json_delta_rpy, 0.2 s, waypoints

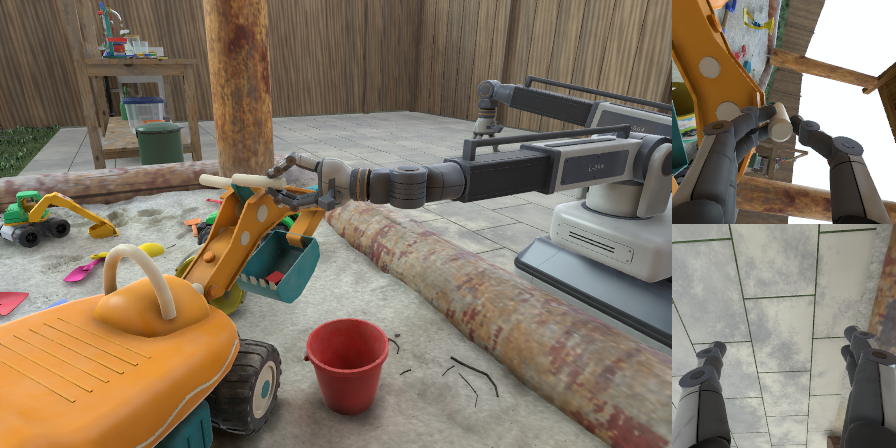R 670 20 268, 0 0 -100, 0 100 0, 126, tips 0 -75 146, 12 74 147, -12 74 147. L 198 966 395, 61 80 -1, -13 12 98, 13, tips 0 13 144, 12 -16 146, -12 -18 146. Camera -559 1191 601, 85 -39 -35, -42 -91 0

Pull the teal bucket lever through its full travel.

{"right": {"position": {"x": 0.0, "y": -0.2, "z": 0.8}, "rotation": {"roll": 0.0, "pitch": -0.1, "yaw": 0.0}}, "left": {"position": {"x": -41.9, "y": 23.7, "z": 24.7}, "rotation": {"roll": -9.5, "pitch": -13.2, "yaw": -1.4}, "grip": 0.01, "thumb": {"thumb_x": 0.0, "thumb_y": -11.6, "thumb_z": -5.5}, "index": {"index_x": 0.0, "index_y": 13.5, "index_z": -5.0}, "middle": {"middle_x": 0.0, "middle_y": 15.3, "middle_z": -5.0}}}
